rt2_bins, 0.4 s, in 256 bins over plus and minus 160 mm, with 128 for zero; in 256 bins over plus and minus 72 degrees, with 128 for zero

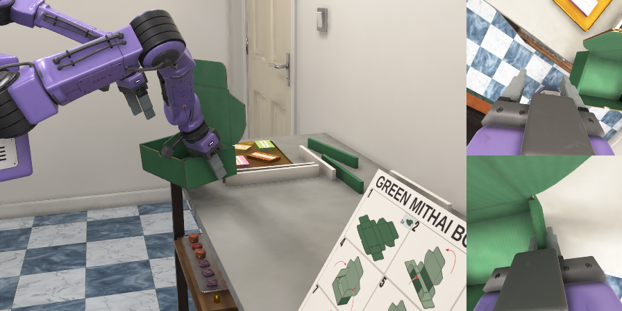R 608 -152 84, 47 -3 -88, -6 -100 1, 13. L 595 188 197, 34 -1 -94, -4 -100 0, 70. Base. Camera -261 -1298 539, 60 75 -27, 77 -63 -3

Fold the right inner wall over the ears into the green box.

0 128 127 128 128 128 128 244 128 128 128 128 128 128 64 128 128 142
